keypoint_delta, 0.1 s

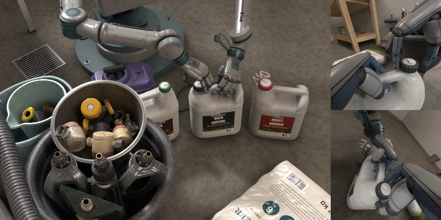R 60 1126 1048, -1 100 0, 97 1 -25, 56, tips 15 12 122, 21 83 123, 4 83 123, -12 83 119, -27 85 106. L 123 1163 1052, -55 80 -24, -12 20 97, 9, tips 11 -37 121, 17 -64 123, 4 -56 122, -12 -54 118, -27 -73 108. Camera 1410, -4 77 64, 100 5 0

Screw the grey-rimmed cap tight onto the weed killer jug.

R499497500497502468509500531t500499500i500500500m500500500r500500500l500501500 L501489500502499491500502508t510461476i503524492m501509496r500502499l500500500
